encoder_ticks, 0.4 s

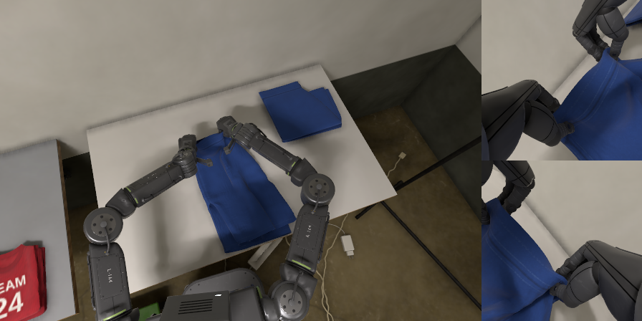R joints 93 41 -99 76 78 -34 21, 699 -184 85, 22 10 -97, 89 38 24, 1, tips 12 26 103, 18 39 104, 3 40 106, -11 38 102, -23 70 92. L joints 101 6 -112 73 54 -51 79, 663 -62 85, 24 -4 -97, -96 17 -24, 0, tips 14 -27 103, 18 -39 104, 3 -38 105, -10 -38 102, -24 -73 93. Torso joints 596. Base. Camera 145 -97 1080, 38 -11 -92, -27 -96 1
3109,2515,917,2916,2935,1661,2283,1,12,26,103,18,39,104,3,40,106,-11,38,102,-23,70,92,3202,2114,776,2884,2667,1464,2951,0,14,-27,103,18,-39,104,3,-38,105,-10,-38,102,-24,-73,93,596,0,0,2048

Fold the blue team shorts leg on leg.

3059,2437,925,2770,2997,1698,2190,0,19,65,79,14,15,89,5,26,97,-11,39,102,-23,70,92,3142,2074,766,2751,2674,1528,2892,0,18,-65,80,14,-15,90,5,-26,97,-11,-38,102,-23,-73,93,597,0,0,2048
